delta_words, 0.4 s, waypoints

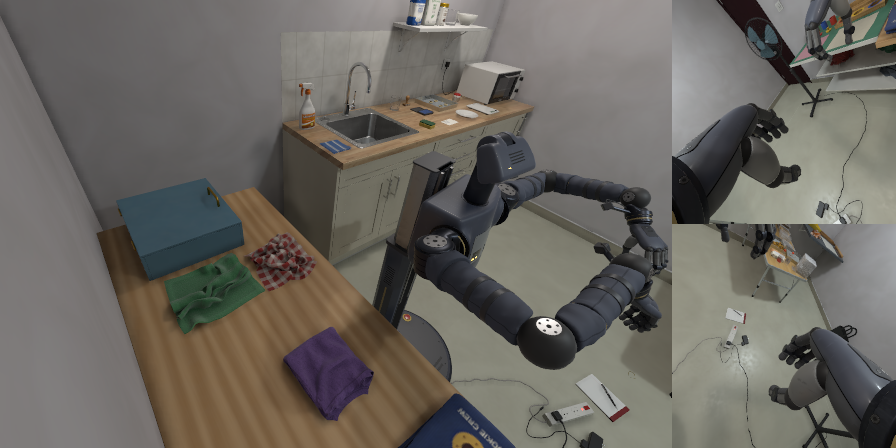R 809 658 511, 0 100 0, 100 0 0, 41, tips 15 19 124, 21 75 125, 4 76 125, -12 75 122, -28 77 109. L 999 647 703, 0 97 -26, -1 26 97, 52, tips 15 -13 124, 21 -80 125, 4 -80 125, -12 -81 122, -28 -83 109. Base. Camera 1690, 5 62 78, 100 -9 0

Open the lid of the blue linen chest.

R near 2 tipaway 0 open 1t500500500i500500500m500500500r500500500l500500500 L near 2 tipaway 0 open 1t500500500i500500500m500500500r500500500l500500500 B477500500
